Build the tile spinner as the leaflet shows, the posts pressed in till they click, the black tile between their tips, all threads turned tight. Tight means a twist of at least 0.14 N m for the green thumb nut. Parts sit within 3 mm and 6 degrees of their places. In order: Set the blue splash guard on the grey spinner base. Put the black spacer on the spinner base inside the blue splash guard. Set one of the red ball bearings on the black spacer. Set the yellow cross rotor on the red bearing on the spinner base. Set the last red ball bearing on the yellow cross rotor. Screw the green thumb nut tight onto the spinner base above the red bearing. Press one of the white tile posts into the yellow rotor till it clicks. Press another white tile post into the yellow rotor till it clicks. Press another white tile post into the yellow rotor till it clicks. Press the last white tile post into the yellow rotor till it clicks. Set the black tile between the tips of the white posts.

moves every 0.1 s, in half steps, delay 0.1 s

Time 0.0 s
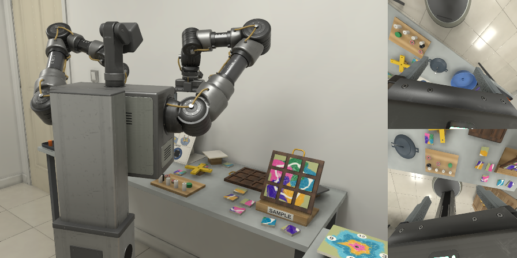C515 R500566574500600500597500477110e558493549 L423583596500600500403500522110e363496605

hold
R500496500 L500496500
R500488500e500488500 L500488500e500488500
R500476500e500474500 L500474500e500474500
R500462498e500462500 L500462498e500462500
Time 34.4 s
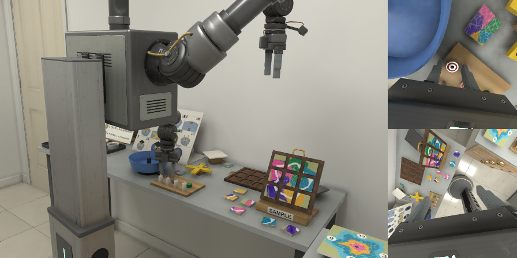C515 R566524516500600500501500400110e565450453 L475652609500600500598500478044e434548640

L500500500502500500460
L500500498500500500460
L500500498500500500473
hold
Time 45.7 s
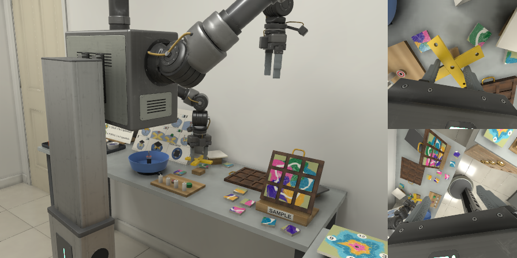C515 R566524516500600500501500400110e565450453 L512639631500600500593500536056e459540629

L464482503500504500500
L438470507500508500500
L416462507498510500500
L402456508498510500500e409462560
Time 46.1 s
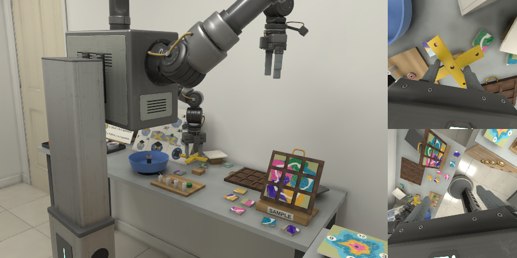C515 R567524516500600500501500400110e565450453 L503635632500600501595500533056e452537635

L398454510500510500500e405460554
L394462508500512500500e403466546
L392470508498512500500
L390480510498512502500
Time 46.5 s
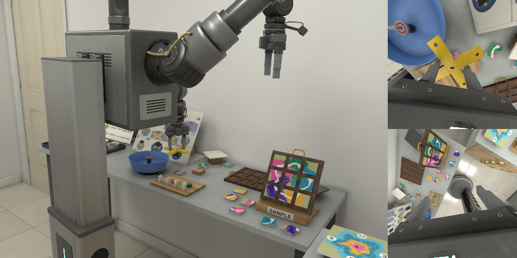C515 R566524516500600500501500400110e565450453 L482626634501600501597499525056e432530647

L388490512500512502500
L390500510500512500500
L400504508500512500500
L424504505500510502500
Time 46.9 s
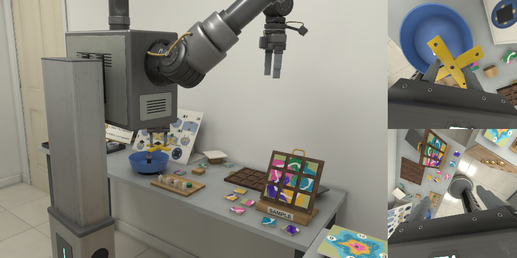C515 R566524516500600500501500400110e565450453 L459625636501600500599499517056e410527652

L446502503500506502500
L474500502
hold
hold
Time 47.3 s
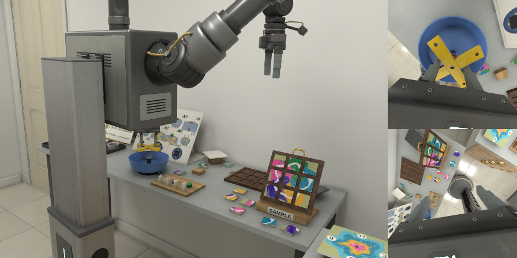C515 R566524516500600500501500400110e565450453 L449625637500600500599500513056e399527652

L500500500
hold
L500508500
L500520500
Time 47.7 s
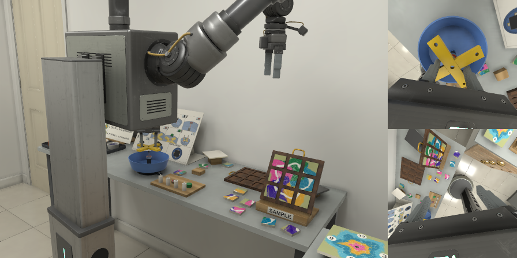C515 R566524516500600500501500400110e565450453 L449625637500600500599500513056e399527652

L500524500
L500520500
L500514500
L500508500
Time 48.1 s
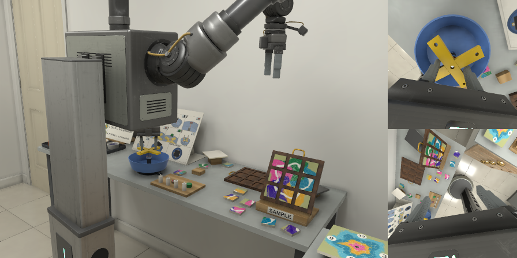C515 R566524516500600500501500400110e565450453 L449630637500600500599500513056e399529652

L500506498
L500504498
L500504500
L500504500
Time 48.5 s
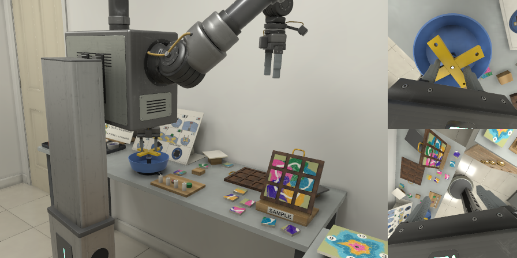C515 R566524516500600500501500400110e565450453 L449631637500600500599500513056e399530651

hold
hold
hold
L500508500e504500500
L500518500e504504500
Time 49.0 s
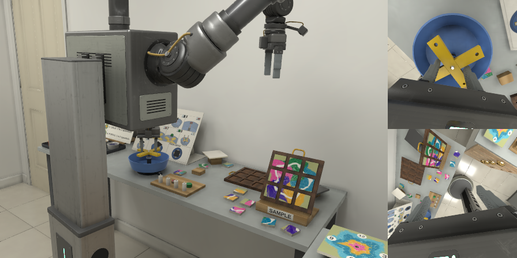C515 R566524516500600500501500400110e565450453 L449632637500600500599500513056e400531651

L500522500
L500518500
L500510500
hold
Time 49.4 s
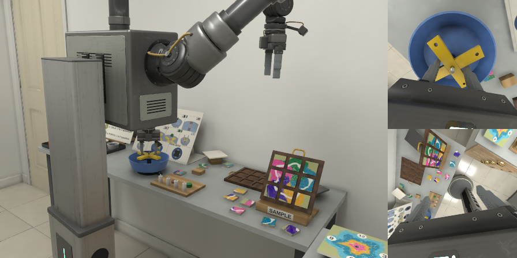C515 R566524516500600500501500400110e565450453 L450636637500600500599500513056e401533651

hold
hold
L498502500498500500516
hold
hold
